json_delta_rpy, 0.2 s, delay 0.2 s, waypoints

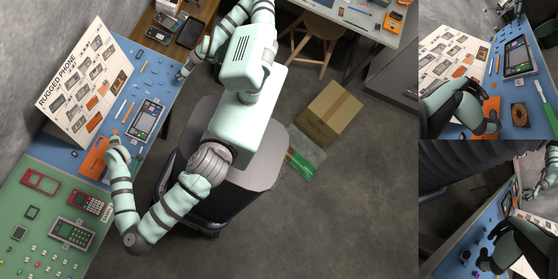R 308 -240 829, 47 -12 -87, 9 99 -9, 10, tips 14 23 91, 14 56 91, 6 36 62. L 374 195 863, -1 0 -100, -65 76 0, 14, tips 14 -21 91, 14 -58 92, 5 -36 62. Base. Camera 80 625 2297, -1 -40 -92, -91 -38 17

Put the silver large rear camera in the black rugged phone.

{"right": {"position": {"x": -6.7, "y": -28.6, "z": -5.2}, "rotation": {"roll": -0.2, "pitch": -2.7, "yaw": 0.1}, "thumb": {"thumb_x": 0.1, "thumb_y": -0.4, "thumb_z": 0.0}, "index": {"index_x": 0.0, "index_y": 0.0, "index_z": -0.1}, "middle": {"middle_x": 0.0, "middle_y": 0.1, "middle_z": -0.6}}, "left": {"position": {"x": 0.2, "y": 0.1, "z": -0.1}, "thumb": {"thumb_x": 0.1, "thumb_y": -0.1, "thumb_z": 0.0}, "index": {"index_x": 0.0, "index_y": -0.1, "index_z": 0.0}, "middle": {"middle_x": 0.0, "middle_y": -0.1, "middle_z": -0.5}}, "base": {"forward": 0.0, "left": 0.4, "turn_left": 0.0}}
